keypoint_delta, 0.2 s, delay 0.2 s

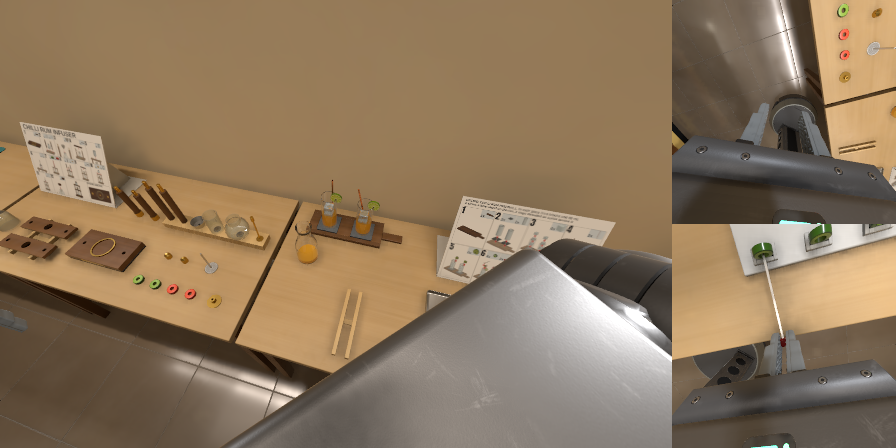R 570 811 -29, 5 98 18, 97 0 -25, 8. L -568 452 122, 0 100 0, 71 0 71, 42. Base. Head -30 51. Camera 835, 0 78 63, 100 0 0

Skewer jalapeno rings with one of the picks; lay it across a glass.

R512501543506499498492499502 L500500500 B500500500
